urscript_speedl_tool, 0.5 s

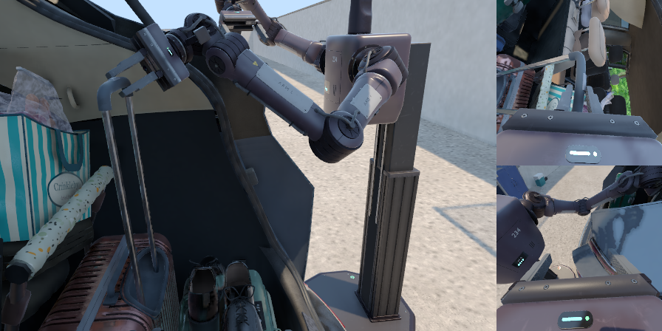R 1 3 1135, 37 58 -73, -89 -1 -46, 110. L -226 65 604, -60 36 -72, -48 -88 -4, 26. Camera 1375, -1 35 93, 100 3 0

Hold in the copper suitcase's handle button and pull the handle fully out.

speedl(in_tool([0.001, -0.003, 0.000, 0.00, 0.00, 0.00]), a=5) # right
rq_move(0) # right
speedl(in_tool([0.001, 0.001, -0.002, 0.00, 0.00, 0.00]), a=5) # left
rq_move(159) # left
